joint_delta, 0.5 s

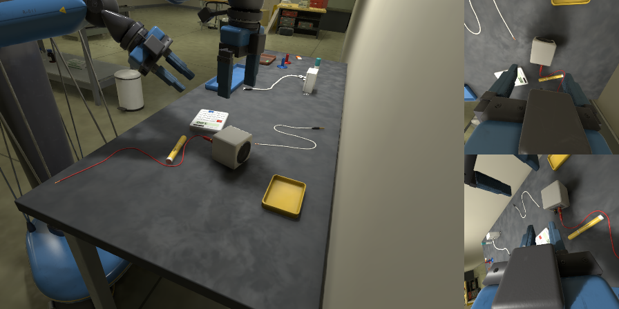R joints -35 -11 114 -15 -54 66, 476 7 188, 73 26 -63, -21 -79 -57, 30. L joints -21 38 64 0 -102 7, 612 10 203, -1 0 -100, -24 -97 0, 94. Torso joints 845. Base. Camera 787 -541 406, -25 79 -56, 93 35 8

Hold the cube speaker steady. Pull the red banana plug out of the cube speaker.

R502501505504494495500 L500501505500494495500 T474 B500500500
